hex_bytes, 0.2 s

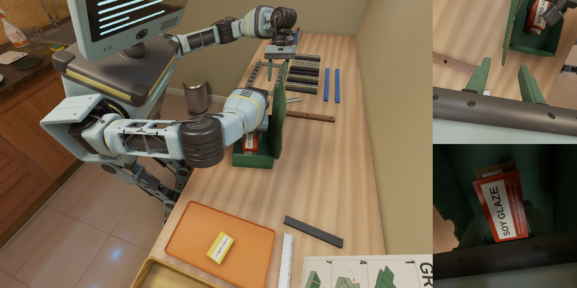R 101 627 570, -1 100 2, 99 1 -15, 58. L 214 457 743, -6 91 -42, -99 0 15, 44. Base. Camera 677, -5 75 66, 100 7 0

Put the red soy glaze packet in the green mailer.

8017FD88F8097FB8005B780080080080080080099F800800800
